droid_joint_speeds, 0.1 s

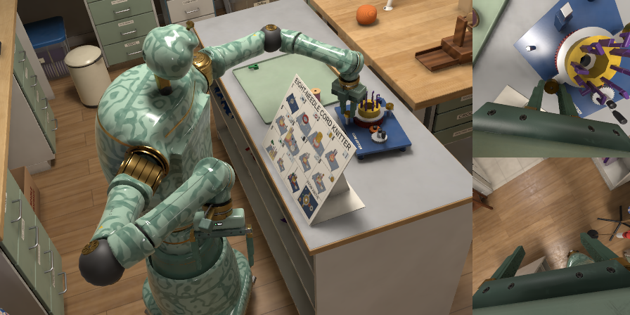R joints 156 77 -124 137 -146 148 -113, 344 -399 283, 10 -41 -91, -96 -26 1, 110. L joints 93 58 -91 78 118 -100 114, 549 417 92, 0 1 -100, 89 -46 0, 27. Torso joints 281. Base. Camera 659 -1030 1241, -27 69 -68, 96 25 -12

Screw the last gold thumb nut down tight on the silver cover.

[-0.01, -0.01, 0.01, 0.00, 0.01, -0.01, 0.01, 0.00, -0.20, 0.00, 0.30, -0.02, -0.07, -0.13, -2.12, 0.88, 0.000, 0.000, 0.000, 0.00]
